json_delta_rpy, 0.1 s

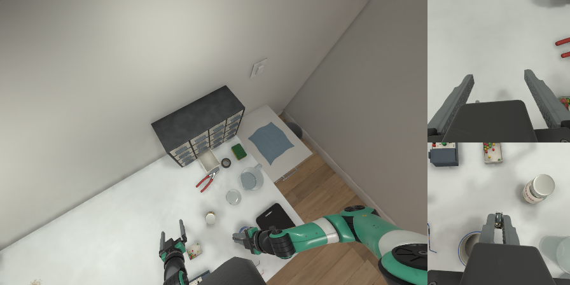R 53 -26 899, 15 47 -87, 96 -29 1, 11. L 241 199 900, 58 0 -81, 0 -100 0, 80. Base. Camera 247 -30 1654, 31 -20 -93, -54 -84 0

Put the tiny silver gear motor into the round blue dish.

{"right": {"position": {"x": -9.8, "y": -9.6, "z": -8.4}, "rotation": {"roll": -1.2, "pitch": 0.3, "yaw": 3.5}, "grip": 0.00}}
